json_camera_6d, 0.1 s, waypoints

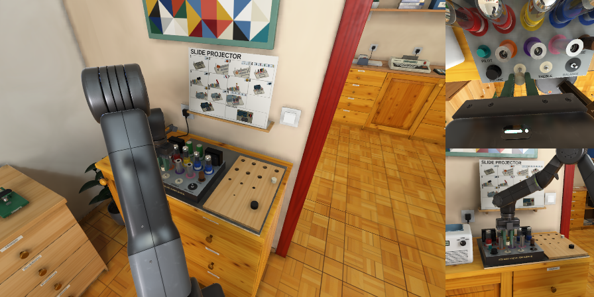R -249 77 885, 0 82 58, 89 27 -38, 21. Base. Camera 689, 0 -81 -58
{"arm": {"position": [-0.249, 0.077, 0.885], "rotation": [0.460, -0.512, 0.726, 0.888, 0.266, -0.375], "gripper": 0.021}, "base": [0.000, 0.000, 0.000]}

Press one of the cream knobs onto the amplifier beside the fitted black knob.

{"arm": {"position": [-0.249, 0.084, 0.890], "rotation": [0.464, -0.512, 0.723, 0.886, 0.266, -0.380], "gripper": 0.000}, "base": [0.000, 0.000, 0.000]}
